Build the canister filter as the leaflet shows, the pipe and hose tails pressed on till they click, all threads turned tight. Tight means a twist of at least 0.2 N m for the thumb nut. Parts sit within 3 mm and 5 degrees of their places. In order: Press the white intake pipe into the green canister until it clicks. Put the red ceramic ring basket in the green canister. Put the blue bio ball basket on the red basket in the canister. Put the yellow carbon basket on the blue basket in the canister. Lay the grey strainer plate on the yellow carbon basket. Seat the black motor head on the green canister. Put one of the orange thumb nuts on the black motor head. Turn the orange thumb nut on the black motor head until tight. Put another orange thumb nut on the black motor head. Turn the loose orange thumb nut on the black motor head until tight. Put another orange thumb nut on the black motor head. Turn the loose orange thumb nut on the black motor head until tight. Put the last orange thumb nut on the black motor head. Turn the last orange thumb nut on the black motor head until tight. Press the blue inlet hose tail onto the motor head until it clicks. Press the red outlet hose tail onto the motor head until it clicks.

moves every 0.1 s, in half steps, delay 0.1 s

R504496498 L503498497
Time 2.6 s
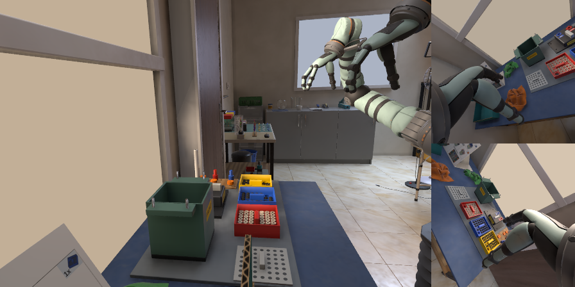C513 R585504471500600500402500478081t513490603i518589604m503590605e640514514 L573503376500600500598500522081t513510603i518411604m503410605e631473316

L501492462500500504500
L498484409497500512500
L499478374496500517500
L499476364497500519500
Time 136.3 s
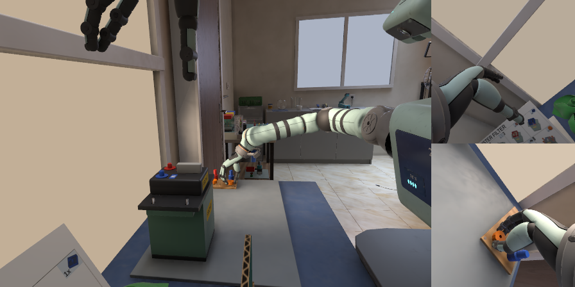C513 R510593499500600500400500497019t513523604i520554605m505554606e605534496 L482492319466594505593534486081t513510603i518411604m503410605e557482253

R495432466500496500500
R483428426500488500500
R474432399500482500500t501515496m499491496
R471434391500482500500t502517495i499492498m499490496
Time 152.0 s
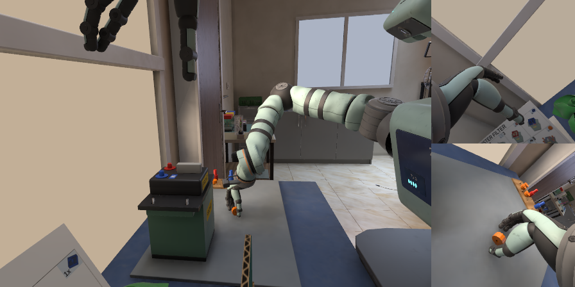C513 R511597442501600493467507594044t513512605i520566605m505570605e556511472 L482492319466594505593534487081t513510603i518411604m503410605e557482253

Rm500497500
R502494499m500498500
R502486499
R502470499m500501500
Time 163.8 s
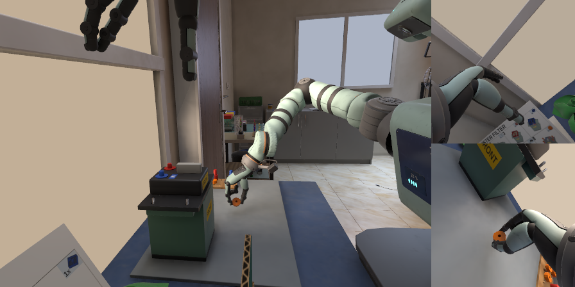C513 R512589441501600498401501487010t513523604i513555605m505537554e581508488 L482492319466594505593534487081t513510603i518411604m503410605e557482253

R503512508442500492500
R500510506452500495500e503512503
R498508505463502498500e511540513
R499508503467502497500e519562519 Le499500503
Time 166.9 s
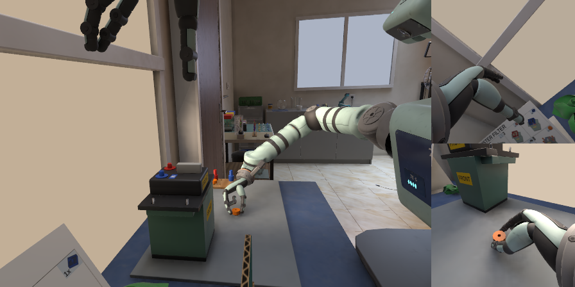C513 R511597441509571430401500488014t513521604i513556606m505538553e592533494 L482492319466594505593534486081t513510603i518411604m503410605e557482253

Rt500492500i500509500m500499503
Rt500491500i500510500m500500505
Rm500500505
Rm500500505
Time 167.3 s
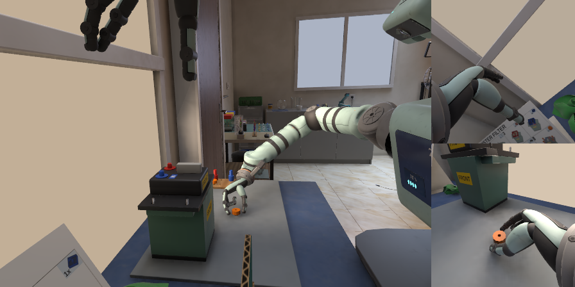C513 R511597441509571430401500488025t513514604i513565606m505537557e592533494 L482492319466594505593534486081t513510603i518411604m503410605e557482253

Rm500500504
Rm500499503
Rm500500502
R502494499e502510499
R502496499e502514499
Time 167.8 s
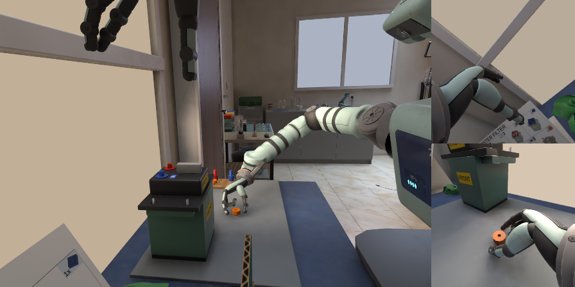C513 R511597441509571430401500488028t513511604i513567606m505536562e592533494 L482492319466594505593534487081t513510603i518411604m503410605e557482253

Re502512499
R501496497
R501490497
R502482499e503500501
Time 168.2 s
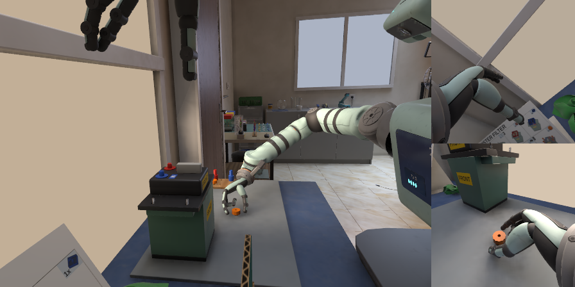C513 R511597441509571430401500488029t513511604i513567606m505537562e594534494 L482492319466594505593534487081t513510603i518411604m503410605e557482253

R502470499503500501500e510494503
R503466497515502501500e498468501
R504466492535504503500e486434496
R504470492547504503500e485422494
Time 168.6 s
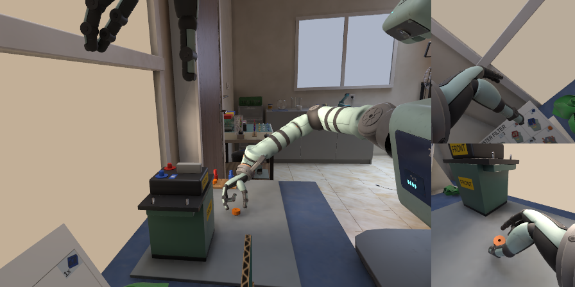C513 R511592441508574433401500488029t513511604i513567606m505537562e595531495 L482492319466594505593534486081t513510603i518411604m503410605e557482253

R506472492550504504500
R504478492550506504500
R502480493550506504500
R501480496551506506500
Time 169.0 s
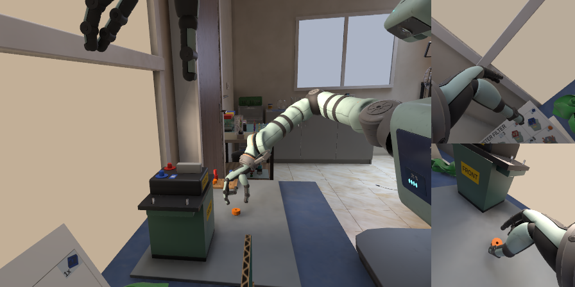C513 R512588441504593464400502492029t513511604i513567606m505537562e592517493 L482492319466594505593534487081t513510603i518411604m503410605e557481253

R500482494551506506500
R500484494539506503500
R501490497520504502500i499500500
hold
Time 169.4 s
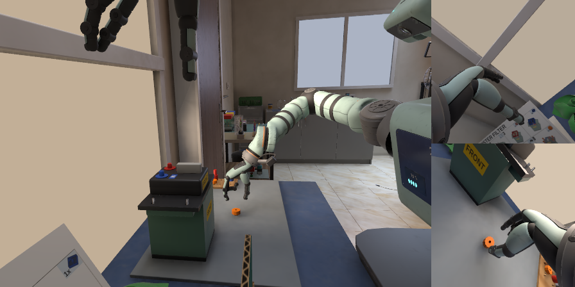C513 R512585441500600498400500497029t513511604i513567606m505537562e586517492 L482492319466594505593534487081t513510603i518411604m503410605e557482253

hold
hold
hold
hold
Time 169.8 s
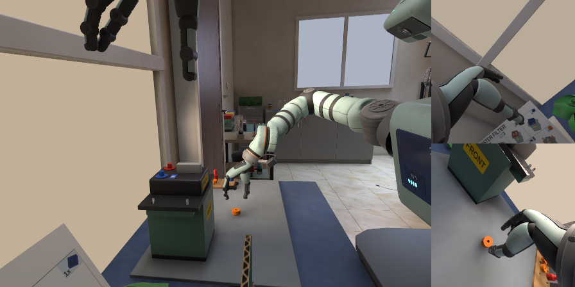C513 R512584441500600500400500497029t513511604i512567606m505537562e586517492 L482492319466594505593534487081t513510603i518411604m503410605e557482253

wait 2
Rt500499500i501501500m500500501
Rt499495501i502507501m499500510
Rt499487501i504514501m499509528
Rt500482499i505518499m499533540
Rt500483498i506515498m501551533
Rm501541517
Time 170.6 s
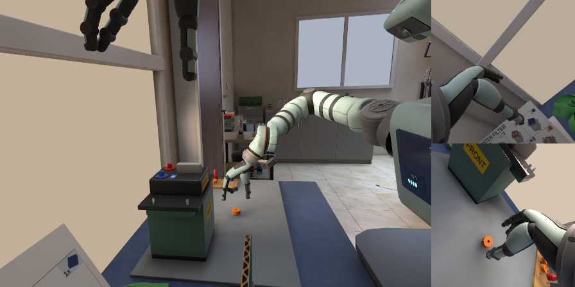C513 R512584441500600500400500497049t512500605i516581607m504543588e586517492 L482492319466594505593534487081t513510603i518411604m503410605e557482253

Rm501526503
Rm500511499
hold
R502500499t500503501i500494501m500496500
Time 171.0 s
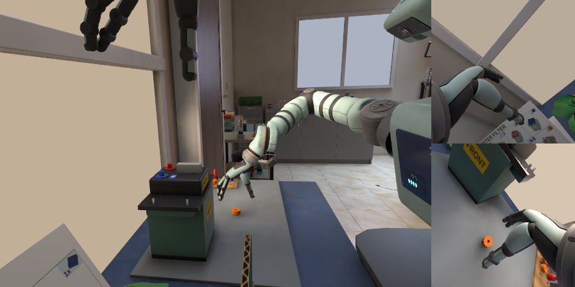C513 R512584441500600500400500497081t512489603i520589604m505587605e586517492 L482492319466594505593534487081t513510603i518411604m503410605e557482253

R502508499t500509501i500488501m500489500
R502516499t500511501i500486501m500488500
R502520499t500512501i500488500m500488500
R502520499t500511500i500489500m500488500
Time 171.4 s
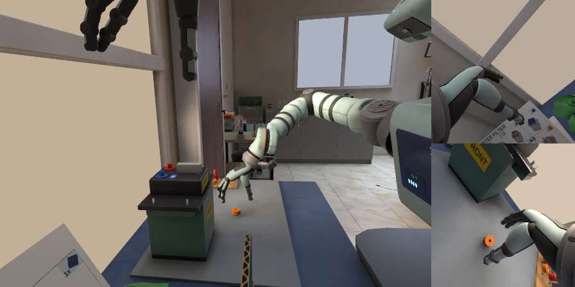C513 R512587441500600500400500497070t512497605i520578606m505580605e585518492 L482492319466594505593534487081t513510603i518411604m503410605e557482253

R502520499t500511500i500491500m500489500
R502520499t500510500i500496500m500495500
R502518499t500504500i500497500m500496500
R502516499t500504500
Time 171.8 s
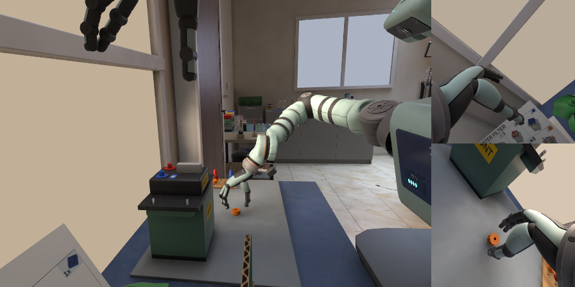C513 R512592441500600500400500497046t512509605i520567606m505567605e584521491 L482492319466594505593534487081t513510603i518411604m503410605e557482253

R502516499t500501500i500498500
R502514499t501506499i500495499m500496499
R502506499t500501500i500499500m500499500
R502500499i500501500m500501500
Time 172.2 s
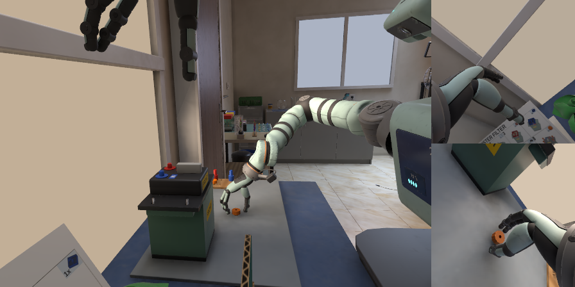C513 R512596441500600500400500497040t512512605i520565605m505565605e583523491 L482492319466594505593534487081t513510603i518411604m503410605e557482253

hold
hold
Rt500504500i500496500m500497500
Rt500505500i500495500m500495500
Rt500505500i500495500
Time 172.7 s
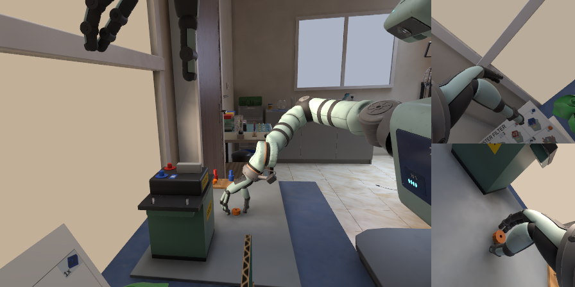C513 R512597441500600500400500497035t513515605i520563605m505563605e583524491 L482492319466594505593534487081t513510603i518411604m503410605e557482253

Rt500505500i500495500m500495500
Rt500505500i500495500m500495500
Rt500505500i500495500m500495500
Rt500505500i500495500m500495500
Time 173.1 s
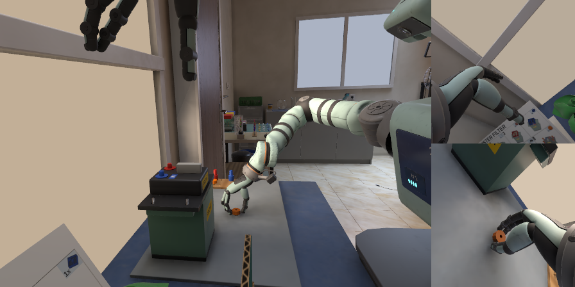C513 R512596441500600500400500497026t513520605i520558605m505558605e583524491 L482492319466594505593534487081t513510603i518411604m503410605e557482253

Rt500505500i500495500m500495500
Rt500500499m500495500
Rt501506498i500497499m500498499
Rt501515496i499495498m500496498
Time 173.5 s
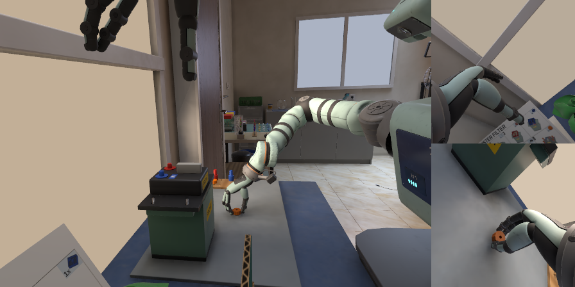C513 R512596441500600500400500497021t512521605i520554606m505554606e583524491 L482492319466594505593534487081t513510603i518411604m503410605e557482253

Rt502523493i499492497m500493496
R502490499t502521493
R501466497t502520493i498489496m500490496
R496436495500498500500e504466499
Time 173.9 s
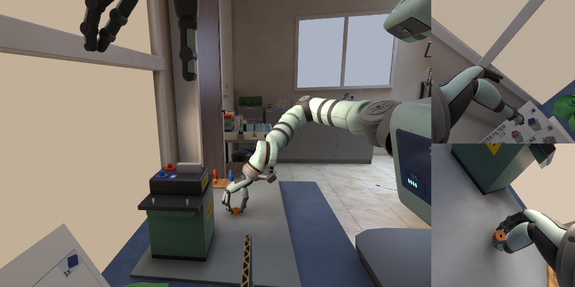C513 R512595441500600500400500497018t513525604i521555605m505555605e583523491 L482492319466594505593534487081t513510603i518411604m503410605e557482253

R485408488500490500500e501452496
R476390481500484500500i498489497
R469382477500482500500
R466380476500482500500
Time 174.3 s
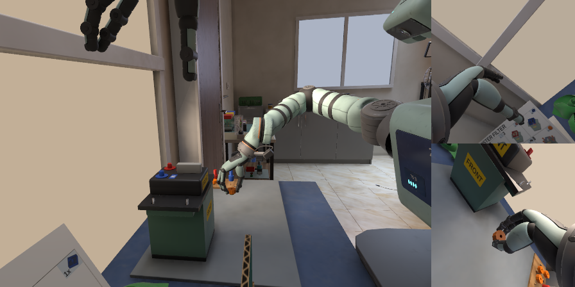C513 R508575438500600500401500489018t513524604i520555605m505555605e584514491 L482492319466594505593534487081t513510603i518411604m503410605e557482253

R463384473498480501500
R454400465498474501500
R432442449500462500500
R421482443500456500500
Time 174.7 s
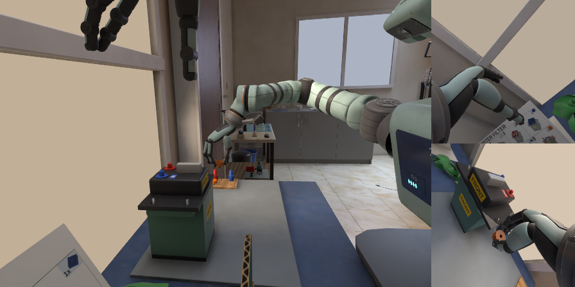C513 R497552431500600500404500471018t513525604i520554605m505555605e579507487 L482492319466594505593534487081t513510603i518411604m503410605e557482253

R449502463500472500500
hold
hold
hold
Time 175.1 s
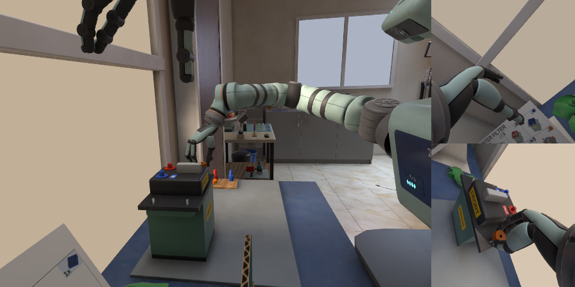C513 R488552424501600500411501455018t513525604i520554605m505555605e567510481 L482492319467594505593534487081t513510603i518411604m503410605e557482253

hold
hold
R498500501
hold
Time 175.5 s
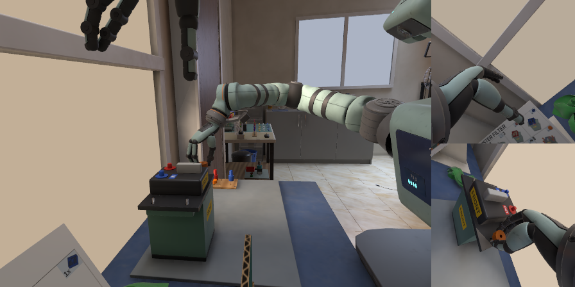C513 R488552425500600500411500455018t513525604i520554605m505555605e567510481 L482492319466594505593534487081t513510603i518411604m503410605e557482253

hold
hold
R504500501
R504506501
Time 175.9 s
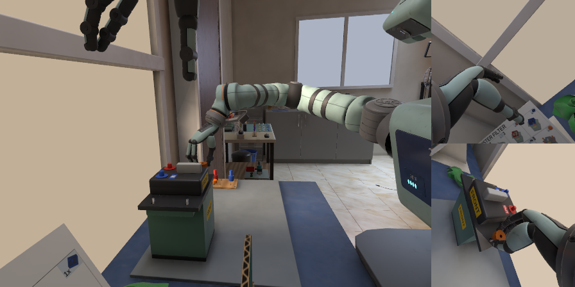C513 R488552425500600500411500455018t513525604i520554605m505555605e567510481 L482492319466594505593534487081t513510603i518411604m503410605e557482253

R504510499
R504510499
R502510499
R502510499
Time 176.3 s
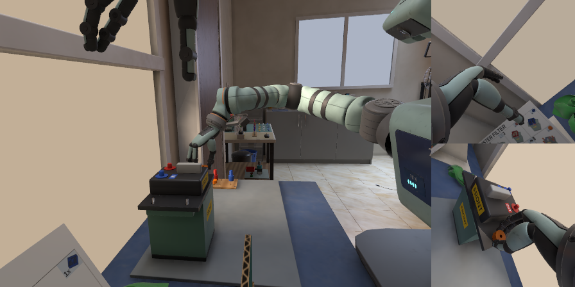C513 R489555425500600500411500455018t513525604i520554605m505555605e567511481 L482492319466594505593534487081t513510603i518411604m503410605e557482253

R502506499
hold
hold
hold
R504500501500538500500
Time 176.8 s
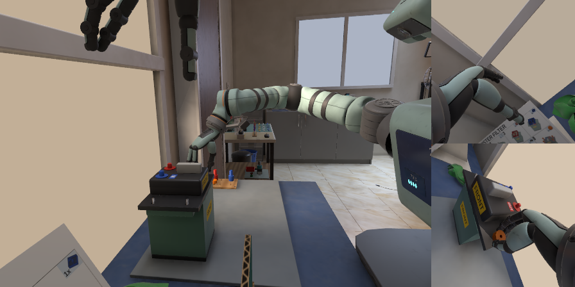C513 R489556425500600500411500455018t513524604i520554605m505554605e567512481 L482492319466594505593534487081t513510603i518411604m503410605e557482253

R504500499500574500500
R504500499500586500500
R504498499500588500500
R504498499500590500500t504519494i498488496e458464451 Le495500504
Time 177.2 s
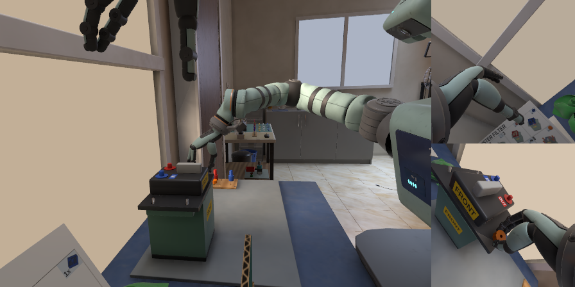C513 R489556424500600500400500497017t512525604i520554605m505555605e565508479 L482492319466594505593534487081t513510603i518411604m503410605e557482253

R504500499502590499500
R504500499502588499500
R504498499502588499500
R504500499500588500500
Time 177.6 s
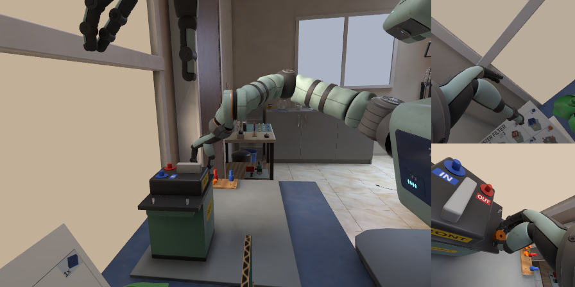C513 R489556424500600499420500560017t513525604i521554605m505555605e556500467 L482492319466594505593534487081t513510603i518411604m503410605e557482253

R504500499500590500500
R504500499501590497500e466464408
R503500497501582497500e473458397
R503498497502552499500
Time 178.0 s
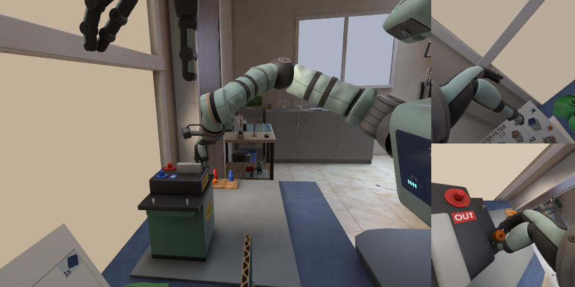C513 R489556424500600499475501597017t514524604i521554605m505554605e548491450 L482492319466594505593534487081t513510603i518411604m503410605e557482253

R504498499
hold
hold
R503498501500498500500t501514496i498491497m500493497
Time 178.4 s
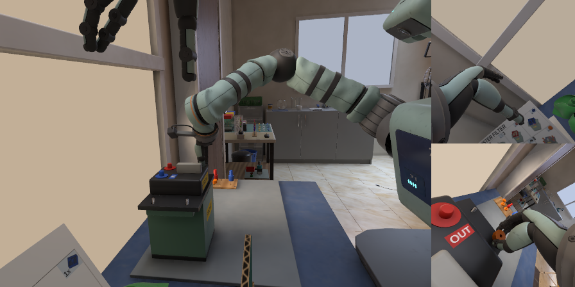C513 R488556424500600500497500600017t514525604i521554605m505555605e547487442 L482492319466594505593534487081t513510603i518411604m503410605e557482253

R503496501500496500500t500505499i499497499m500498499
R503494501500494500500t500499500i500501500m500501500
R503492501498490501500t500499500i500501500m500501500
R503486501498476501500t500499500i500502500m500502500
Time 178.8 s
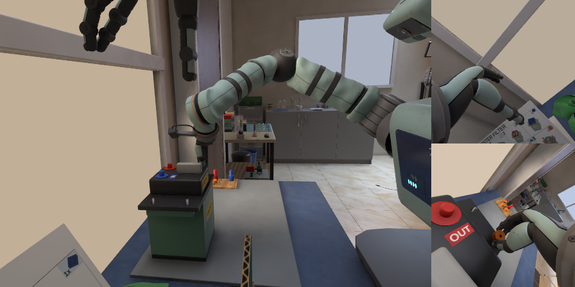C513 R488556424500600500494500600020t514523605i521555605m505555605e547487442 L482492319466594505593534487081t513510603i518411604m503410605e557482253

R504480499501462502500t500498500i500502500m500502500
R504478499501452502500t500496500i500505500m500504500
R504480501500450500500t499496500i500503500m500504500
R503486501500468500500i499502500m500502500
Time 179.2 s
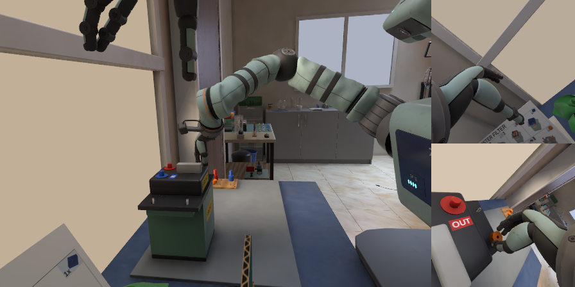C513 R489553424499600500469500595024t514521605i521558606m505558605e550487449 L482492319466594505593534487081t513510603i518411604m503410605e557482253

hold
hold
R503498501500500500500
hold
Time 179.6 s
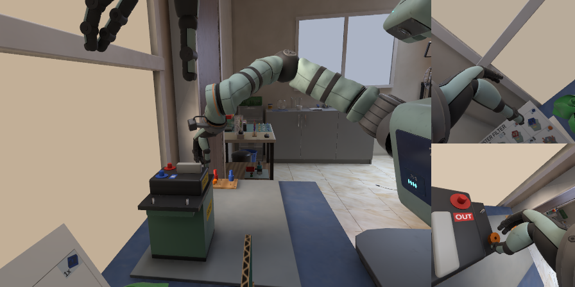C513 R489551424499600500455500589029t513518605i520560606m505560605e552487453 L482492319466594505593534487081t513510603i518411604m503410605e557482253

R504498501500494500500t499504500i500496500m500497500
R503498501499462498500t499506500i500494500m500495500
R502498499497426499500t500506500i500494500m500495500
R503498501498410501500t500505500i500495500m500495500
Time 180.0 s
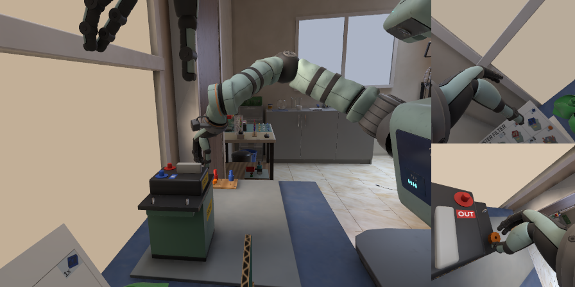C513 R489551424500600500444500583024t513521605i520557606m505558605e553489456 L482492318466594505593534487081t513510603i518411604m503410605e557482253

R503498503499406503500t500503499i500497499m500498499e542540574
R503498503498406501500t501510497i499495498m500496498
R503496501498406501500t500501500i500499500m500498500
R503496501498406501500m500499501
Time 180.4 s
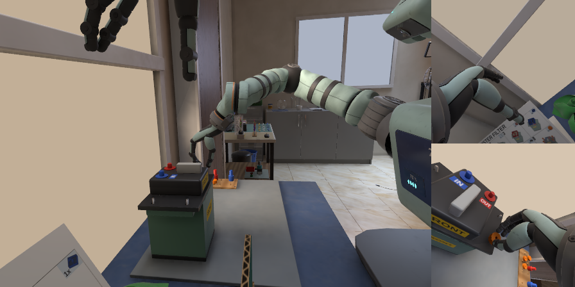C513 R489552424501600500404501528013t513527604i520552605m505554604e562497472 L482492319466594505593534486081t513510603i518411604m503410605e557482253

R503498501498406501500
R501504502498406501500i500501500
R501508502499420503500
R500508500498496501500
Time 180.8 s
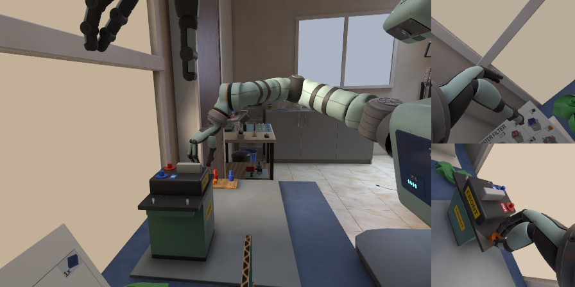C513 R489552425501600501409501458013t513527605i520552605m505553605e568506480 L482492319466594505593534487081t513510603i518411604m503410605e557482253

R503506497499574498500
R505506496500610500500
R503506497500618500500m500501501
R501506497500618500500e448452433
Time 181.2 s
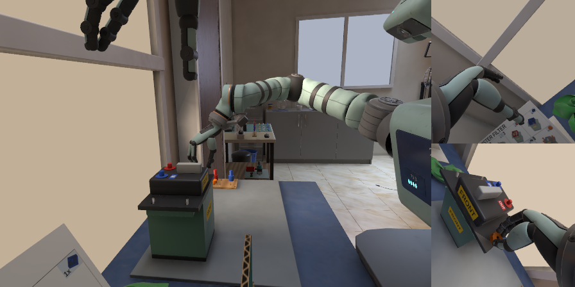C513 R489553424500600500400500490014t513526605i520553605m505552604e566503478 L482492319466594505593534487081t513510603i518411604m503410605e557482253

R499506498500618500500m501501502
R502504499502618499500
R502504499502620499500
R502502499502620499500
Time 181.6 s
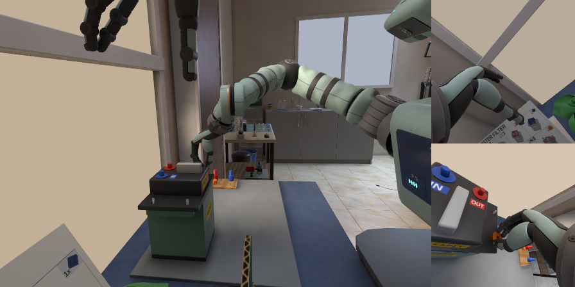C513 R489553424500600499429501571014t513526605i520553605m505551604e555492462 L482492319466594505593534487081t513510603i518411604m503410605e557482253

R502500499502602499500m500503503
R502494499501518502500
R503490501501432502500m500503503
R504490505499394503500i500499500
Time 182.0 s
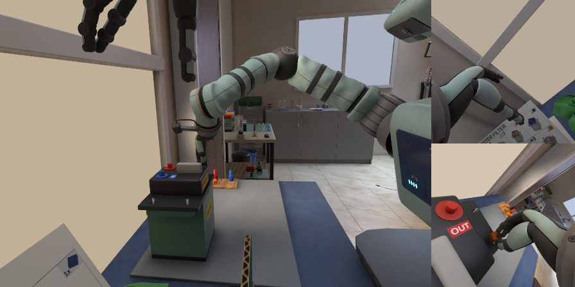C513 R489553424501600499479501598014t513526605i520553605m506552606e549486446 L482492318467594505593534487081t513510603i518411604m503410605e557482253

R504492505499384503500m500502500
R503494503499382503500m500499498
R503496501499382503500
R503496501499384503500
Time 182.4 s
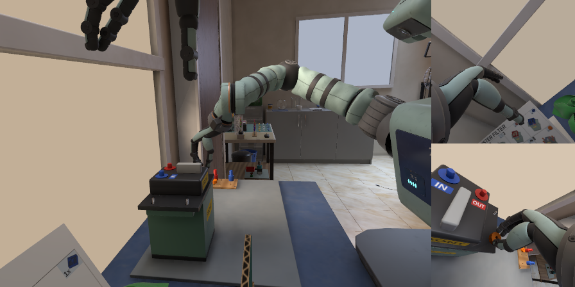C513 R489552424501600500413501549015t513526605i520552605m506554607e559495468 L482491319466594505593534486081t513510603i518411604m503410605e557482253

R503498501498384501500
R501502504498384501500
R499508503499398503500
R499508503499482503500
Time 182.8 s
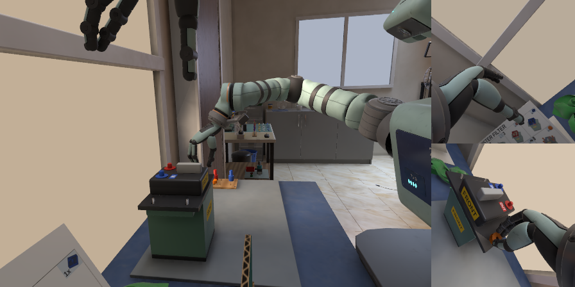C513 R489553424501600501411501455014t513526605i520552605m506553605e567508481 L482492319466594505593534487081t513510603i518411604m503410605e557482253

R502506499498570501500e498470488
R503506497499608498500
R503504497499616498500
R502506499500620500500
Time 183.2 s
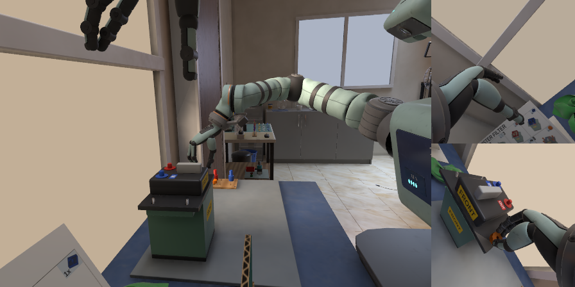C513 R489553424501600499400501501014t513526605i520552605m506553604e564501475 L483491319466594505593534487081t513510603i518411604m503410605e557482253

R502506499502620499500m500500502
R502504499502618499500
R502504499502618499500e445452390
R502502499502618499500m500502503
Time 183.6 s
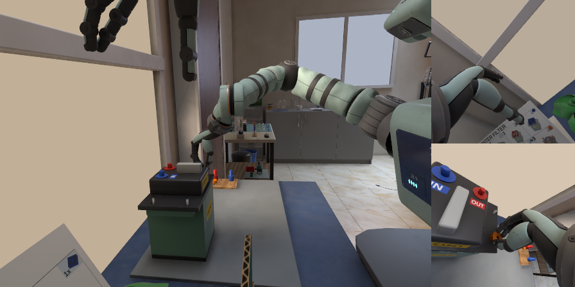C513 R489553424501600499430501571013t513526605i520553605m505551604e555493462 L482492319466594505593534487081t513510603i518411604m503410605e557482253

R502498499503602501500m500503503
R502494499503520501500m499504503
R503490501501432502500
R504490505499394503500
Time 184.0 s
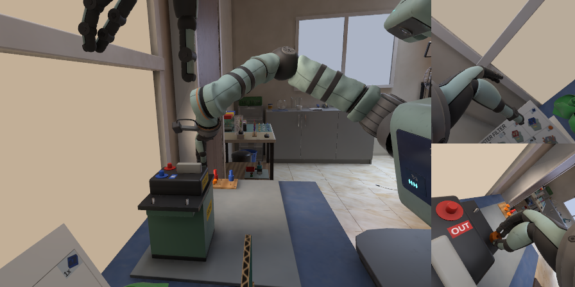C513 R488553423501600499471501596014t513526605i520553605m505552606e551487451 L482492318467594505593534487081t513510603i518411604m503410605e557482253

R504492507499386503500m500502501
R503494503499382503500m501499499
R503496501499382503500
R503496501499384503500m501498498
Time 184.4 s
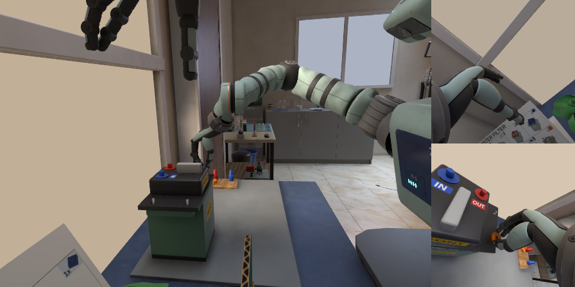C513 R489552424501600499408502539015t513526605i520553605m505554607e562499472 L482491319466594505593534486081t513510603i518411604m503410605e557482253

R501498502499384503500
R501502504499382503500
R501508504499398503500
R501508502499482503500
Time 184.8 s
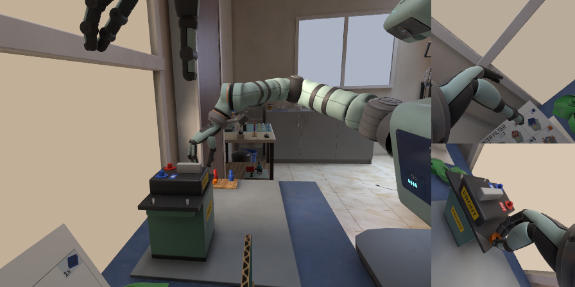C513 R489552424501600501407501463014t513526605i520553605m506552605e567506480 L482492319466594505593534487081t513510603i518411604m503410605e557482253

R501506497500570500500
R503504497499608498500m500502501
R501504497500618500500
R502506499500620500500m499501502e448452433
